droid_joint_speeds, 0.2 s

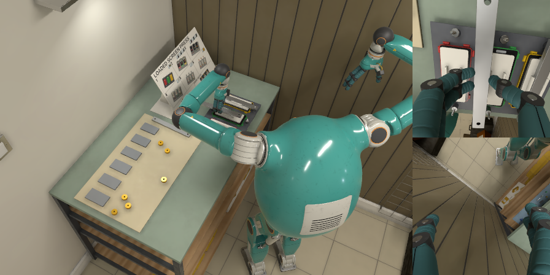R joints -20 110 65 122 -55 106 137, 268 -350 1153, 0 0 -100, 0 100 0, 126, tips 0 -75 146, 12 74 147, -12 74 147. L joints 70 52 -50 95 -104 98 16, 494 204 896, -1 0 -100, 80 -60 -1, 20, tips 0 20 145, 12 -17 146, -12 -18 146. Torso joints 471. Base. Camera -711 571 2262, 60 -15 -79, -23 -97 0

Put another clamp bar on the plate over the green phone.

[0.00, 0.00, 0.00, 0.00, 0.00, 0.00, 0.00, 0.00, 0.000, 0.000, 0.000, 0.000, 0.000, 0.000, 0.000, 0.000, 0.000, 0.18, -0.34, -0.13, -0.50, -0.07, -0.07, -0.39, 0.96, 0.000, 0.000, 0.000, 0.000, 0.000, 0.000, 0.000, 0.000, 0.000, 0.000, 0.000, 0.000, 0.00]
